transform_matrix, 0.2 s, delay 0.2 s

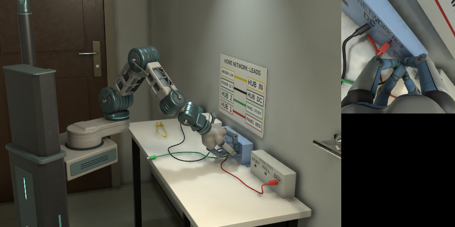R 408 -493 48, 63 -36 -69, -49 -87 1, 11, tips 0 -16 157, 22 0 156, 0 15 158, 12 0 137. Base. Camera -942 -1349 666, 72 63 -28, 66 -75 0
matrix: 0.607 -0.490 0.626 0.408 -0.336 -0.872 -0.356 -0.493 0.720 0.005 -0.694 0.048; gripper: 0.011; thumb: 0.000 -0.016 0.157; index: 0.022 0.000 0.156; middle: 0.000 0.015 0.158; ring: 0.012 0.000 0.137
base: 0.000 0.000 0.000

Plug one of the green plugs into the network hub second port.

matrix: 0.564 -0.491 0.664 0.409 -0.310 -0.871 -0.380 -0.494 0.765 0.008 -0.643 0.048; gripper: 0.000; thumb: 0.000 -0.009 0.154; index: 0.022 0.000 0.157; middle: 0.000 0.006 0.154; ring: 0.011 0.000 0.137
